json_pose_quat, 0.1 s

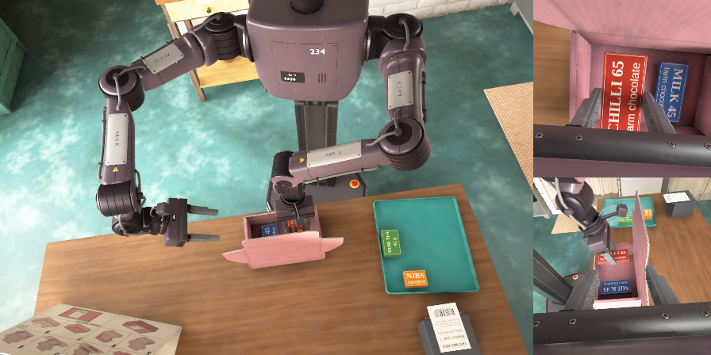R 540 -194 301, -23 82 -53, 96 27 0, 59. L 446 -2 91, 25 7 -97, 27 -96 0, 52. Base. Camera 854 113 1207, -45 -19 -88, -16 98 -12
{"right": {"position": [0.540, -0.194, 0.301], "rotation": [0.386, -0.529, -0.696, -0.294], "gripper": 0.059}, "left": {"position": [0.446, -0.002, 0.091], "rotation": [0.016, -0.982, -0.134, -0.130], "gripper": 0.052}, "base": [0.000, 0.000, 0.000]}

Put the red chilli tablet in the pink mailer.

{"right": {"rotation": [0.385, -0.529, -0.697, -0.294]}, "left": {"position": [0.447, -0.002, 0.063], "gripper": 0.050}}
